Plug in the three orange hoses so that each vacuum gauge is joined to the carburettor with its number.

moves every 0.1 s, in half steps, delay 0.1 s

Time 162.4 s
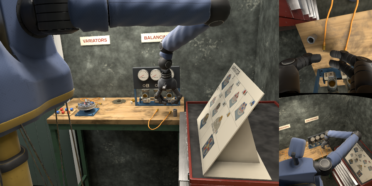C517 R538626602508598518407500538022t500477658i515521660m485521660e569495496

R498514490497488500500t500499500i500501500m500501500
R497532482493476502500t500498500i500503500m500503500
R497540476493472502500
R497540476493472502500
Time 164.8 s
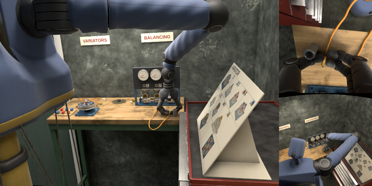C517 R537641597501599513401499513004t500484659i515512659m485510661e569501497

Ri500496501
Ri500496501
Ri500496501
Ri500496501
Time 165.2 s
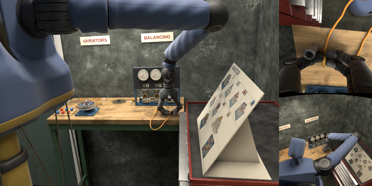C517 R537641597501599513401499513003t500484659i515508659m485510661e569501497

Ri500496501
Ri500496501
Rt500503499i500500501m500498499
Rt500505498i500499499m500496498
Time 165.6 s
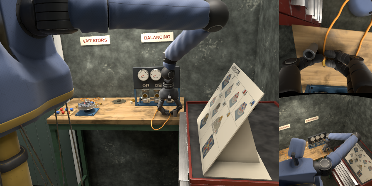C517 R537641597501599513401499513002t500483659i515506659m485510661e569501497

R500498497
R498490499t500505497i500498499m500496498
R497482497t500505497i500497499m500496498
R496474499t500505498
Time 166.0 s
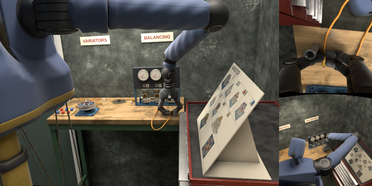C517 R538640597501599513401499513001t500485659i515507660m485509660e569501497

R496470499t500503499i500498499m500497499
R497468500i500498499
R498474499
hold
